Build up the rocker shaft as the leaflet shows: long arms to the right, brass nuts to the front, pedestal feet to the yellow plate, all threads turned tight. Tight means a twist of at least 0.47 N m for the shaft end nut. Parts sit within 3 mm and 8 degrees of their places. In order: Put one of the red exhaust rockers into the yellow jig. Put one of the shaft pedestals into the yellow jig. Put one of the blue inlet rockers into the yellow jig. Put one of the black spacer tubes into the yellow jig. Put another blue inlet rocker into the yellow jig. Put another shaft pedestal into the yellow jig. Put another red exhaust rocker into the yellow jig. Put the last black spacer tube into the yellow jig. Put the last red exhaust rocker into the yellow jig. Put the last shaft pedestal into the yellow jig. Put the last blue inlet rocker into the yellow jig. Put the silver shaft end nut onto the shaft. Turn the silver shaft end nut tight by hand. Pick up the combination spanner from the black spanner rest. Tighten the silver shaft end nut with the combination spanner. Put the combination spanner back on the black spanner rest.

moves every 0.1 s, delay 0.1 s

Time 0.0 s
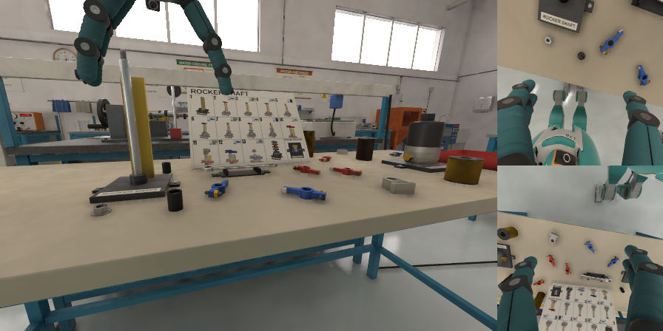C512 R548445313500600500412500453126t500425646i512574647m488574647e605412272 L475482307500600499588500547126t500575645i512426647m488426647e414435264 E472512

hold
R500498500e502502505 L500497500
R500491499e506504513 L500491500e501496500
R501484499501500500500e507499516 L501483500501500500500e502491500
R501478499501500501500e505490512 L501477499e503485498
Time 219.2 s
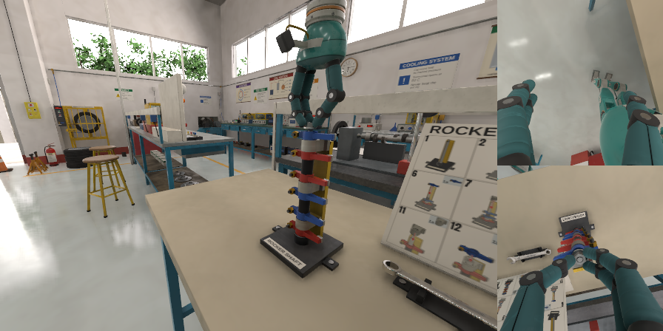C515 R528497336497600505477494597010t500485645i512512646m488511646e575446275 L408481272499600500600501508126t500575645i512426647m488426647e362441216 E505515

R499500501501554500500
R500500501501554500500
R500500501500554500500e491494500
R500500502500555500500
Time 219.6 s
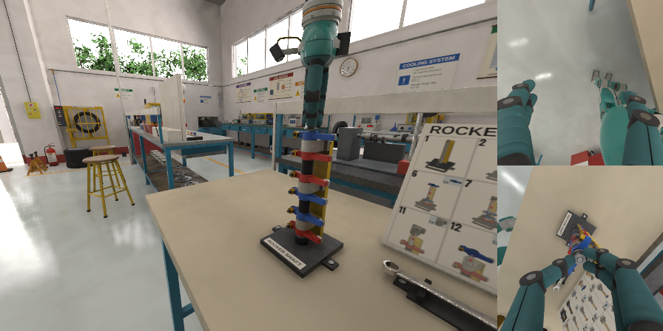C515 R528497336501600505554495584010t500485645i512512646m488511646e572443274 L408481272499600500600501508126t500575645i512426647m488426647e362441216 E505515

R500500502501555500500
R500500502501555500500e490495501
R500500502501554500500
R500500502501554500500
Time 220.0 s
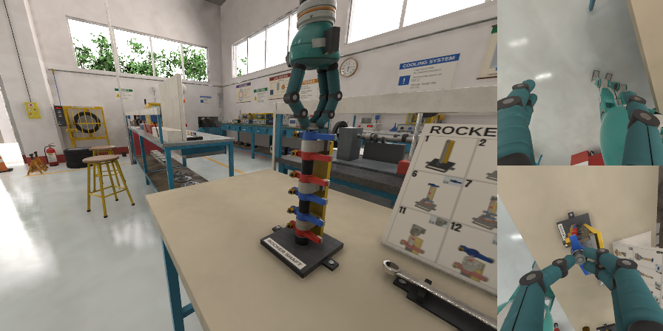C515 R528497336505600503596495527010t500485645i512512646m488512646e569442275 L408481272499600500600501508126t500575645i512426647m488426647e362441216 E505515

R501500502501555500500
R501500501500551500500e491497500
R501500501500531500500
R501500501500511500500
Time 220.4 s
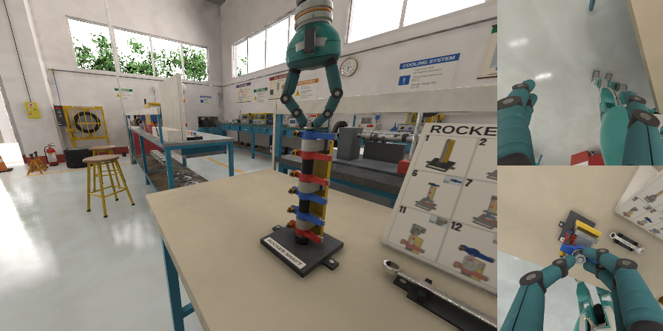C515 R528497336505600498587495451010t500485645i512512646m488512646e565441275 L407480272499600500600501508126t500575645i512426647m488426647e362441216 E505515

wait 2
Rt500504498i500498499m500497499
Rt500499500i500499500m500499500
Rt500498500i500502500m500502500
Rt500497500i500503500m500503500
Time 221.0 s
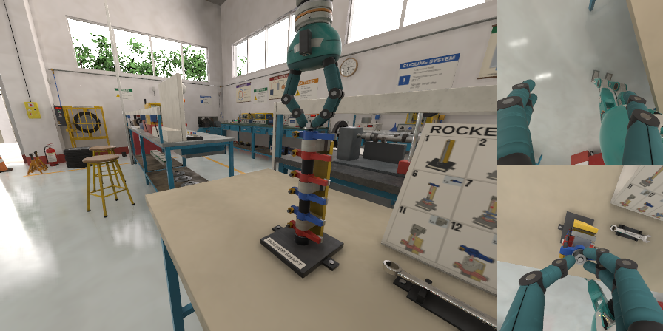C515 R528497336505600497582495442012t500483645i512513646m488512647e565441275 L407481272500600500600501508126t500575645i512426647m488426647e362441216 E505515

Ri500504500m500504500
Rt500498500
hold
Rt500501500i500501500m500502500
R500500500500488500500t500501500i500501500m500502500
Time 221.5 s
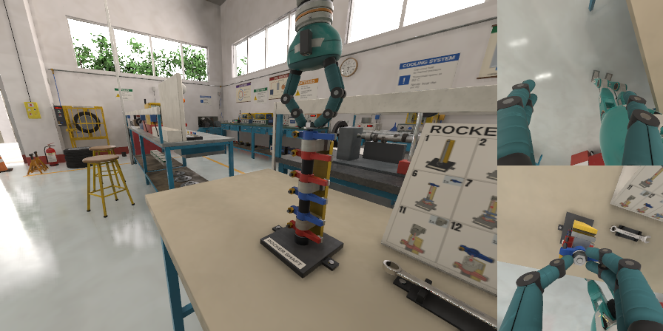C515 R528497336505600497582495443018t500481645i512516646m488516647e565441275 L408481272499600500600501508126t500575645i512426647m488426647e362441216 E505515

R500500500499467502500t500500501i500501500
R500500500498452503500t500499500i500501500
R501500500498447503500t500499500
R501501500499447502500e506503500
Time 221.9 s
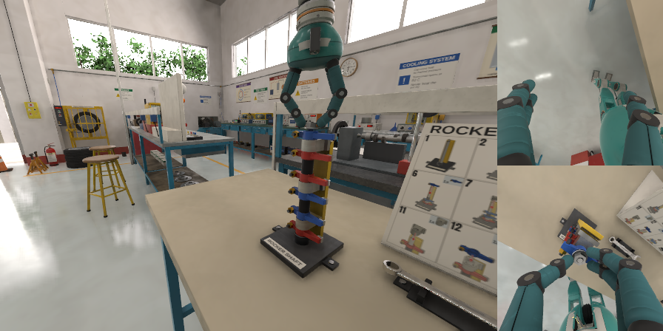C515 R528497336503600498600497492019t500481646i512517646m488518647e568443275 L408481272499600500600501508126t500575645i512426647m488426647e362441216 E505515

R500501500499447502500
R500500500499446503500
R500501500500447503500
R500500500501447502500e505501501
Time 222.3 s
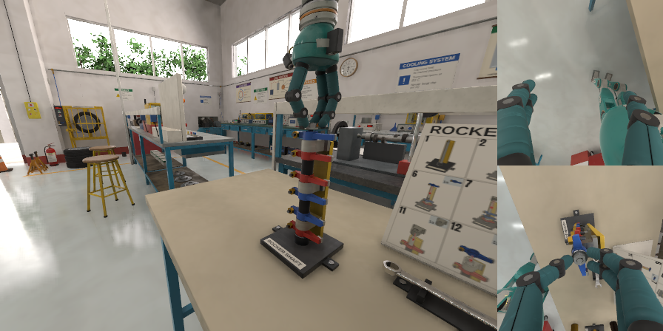C515 R528497336499600499575501566020t500481645i512518646m488518647e570446275 L407481272500600500600501508126t500575645i512426647m488426647e362441216 E505515

R500500500500446501500
R500500500500446500500
R500500500500446500500
R500500500500447500500e500502501
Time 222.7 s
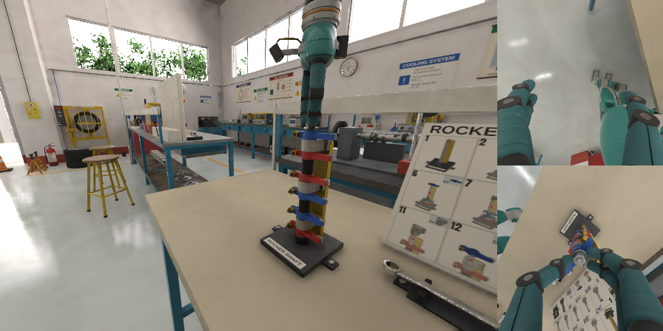C515 R528497336498600500504500600020t500481645i512518646m488518647e571447276 L407481272500600500600501508126t500575645i512426647m488426647e362441216 E505515

R500500500500447500500
R500500500500447499500
R500500500500446500500
R500500500500447500500e500502500
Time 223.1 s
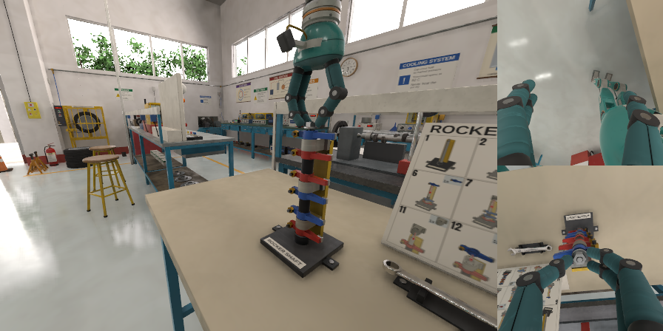C515 R528497336499600500431499572020t500481645i512518646m488518647e571448276 L407480272499600500600501508126t500575645i512426647m488426647e362441216 E505515

R500500500501447500500
R499499500500446500500
R500501500500446500500
R500501500500447500500e500501500
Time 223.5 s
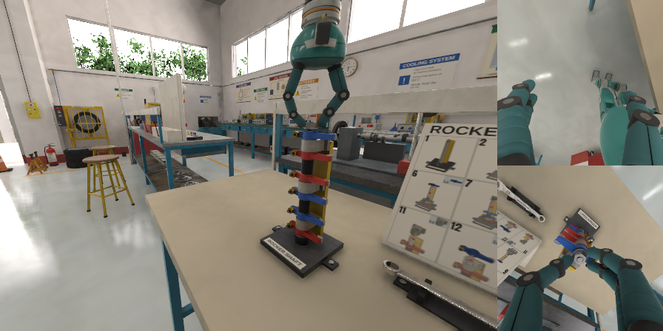C515 R528497336498600500400498500020t500481645i512518646m488518647e571450277 L408481272499600500600501508126t500575645i512426647m488426647e362441216 E505515

R501500500500447500500
R500499500500446500500
R500501500500447500500
R499500500501447500500e501501501
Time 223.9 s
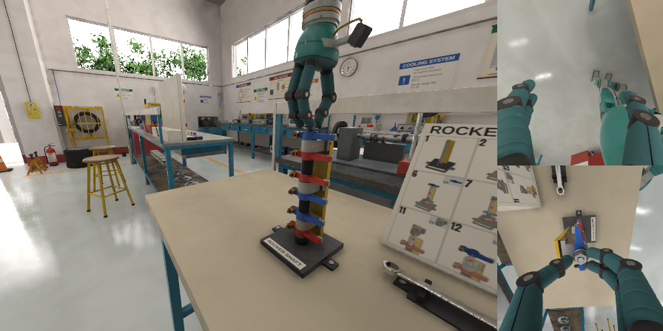C515 R528497336498600499430498428020t500481645i512518646m488518647e571451277 L408481272499600500600501508126t500575645i512426647m488426647e362441216 E505515

R500500500501447500500
R500500500500459500500
R500500500500480500500
hold
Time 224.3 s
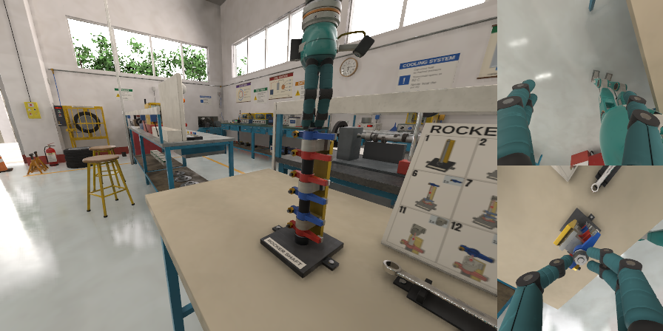C515 R528497336498600500489499401020t500481645i512518646m488518647e571452277 L407481272499600500600501508126t500575645i512426647m488426647e362441216 E505515

hold
Rt500504500i500496500m500496500
Rt500505500m500495500
Ri500496500m500495500
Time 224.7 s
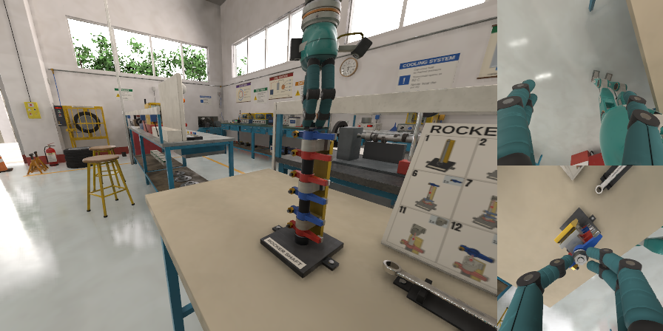C515 R528497336498600500491500400015t500483645i512515646m488515647e572452277 L407481272499600500600501508126t500575645i512426647m488426647e362441216 E505515

Rt500505500i500495500m500495500
Rt500499500i500495500m500495500
Ri500498500m500494500
Rt500503499m500498499
Rt500508497i500497498m500497498
R500501501500503500500t500511497i500495498m500495497
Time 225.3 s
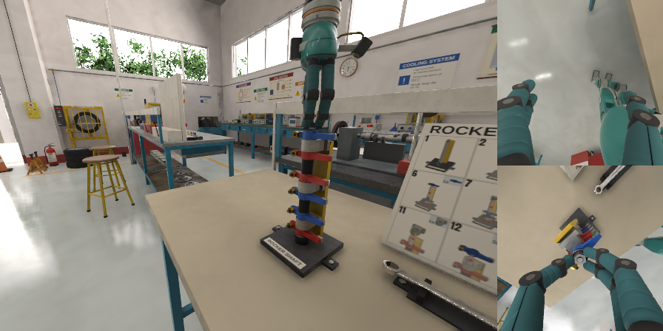C515 R528497336498600500491500400012t500483646i512513647m488512648e572452277 L407481272499600500600501508126t500575645i512426647m488426647e362441216 E505515

R500500500500522500500t500508497i500496498
R500500500500542500500i500495498e499496499
R500500500500551500500
R500500500500552500500i500494498m500493497
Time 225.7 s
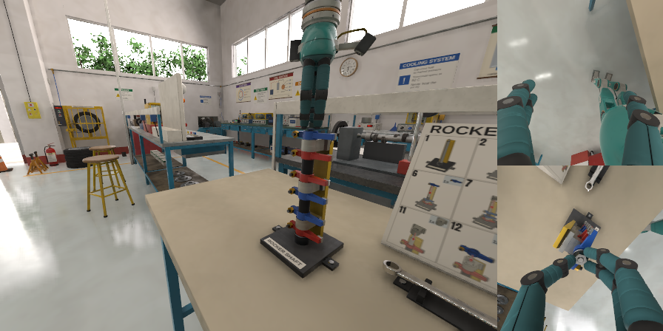C515 R528497336498600500451499413011t500485645i512513647m488513647e571451276 L408481272499600500600501508126t500575645i512426647m488426647e362441216 E505515

R500501500500552500500e500496500
R500500500500553500500
R500500500500553500500t500508497m500494498
R500500500500553500500
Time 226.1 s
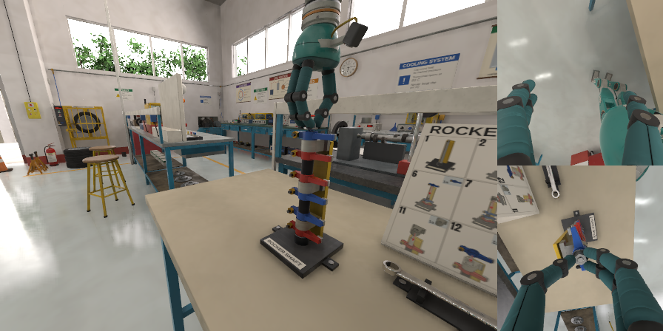C515 R528497336498600500404498474010t500485646i512513647m488513647e572450276 L408481272499600500600501508126t500575645i512426647m488426647e362441216 E505515

R500500500500553500500e499496500
R500500501500553500500
R500500501500553500500
R500500501500553500500e499495499
